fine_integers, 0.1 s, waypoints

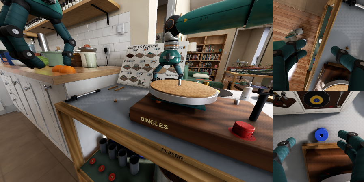R 622 -146 69, 0 1 -100, -49 -87 -1, 87, tips 0 -57 146, 12 47 147, -12 47 147. L 416 196 176, 0 0 -100, 96 -28 0, 50, tips 0 34 145, 12 -33 147, -12 -32 147. Base. Head 0 19. Camera 192 0 176, 95 0 -32, 0 -100 0
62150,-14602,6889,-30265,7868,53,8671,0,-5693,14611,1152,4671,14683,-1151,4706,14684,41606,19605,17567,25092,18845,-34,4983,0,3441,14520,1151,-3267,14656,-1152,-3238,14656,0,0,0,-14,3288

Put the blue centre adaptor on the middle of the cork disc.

62084,-14588,6482,-30246,7967,13,6234,0,-4511,14613,1151,3150,14686,-1152,3185,14686,41480,19676,17587,25089,18848,-37,4981,0,3469,14524,1151,-3320,14627,-1151,-3217,14621,2,0,-7,-168,3288
